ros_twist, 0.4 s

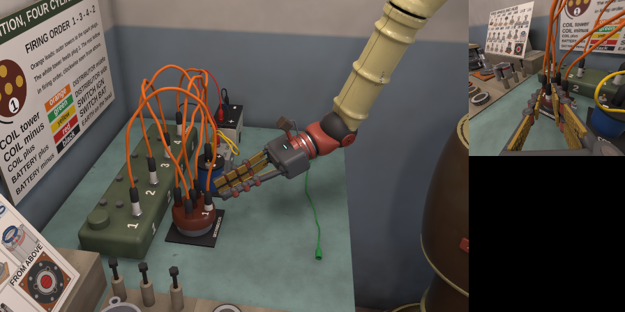R 532 -398 905, 90 -29 -33, -30 -95 0, 21. Base. Camera 969 184 1471, -51 -65 -55, -78 62 0

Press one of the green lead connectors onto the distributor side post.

twist: {linear: {x: -0.222, y: 0.012, z: -0.046}, angular: {x: 0.13, y: 0.72, z: 0.54}}
gripper: {position: 0.021}
cmd_vel: {linear: {x: 0.000, y: 0.000}, angular: {z: 0.000}}
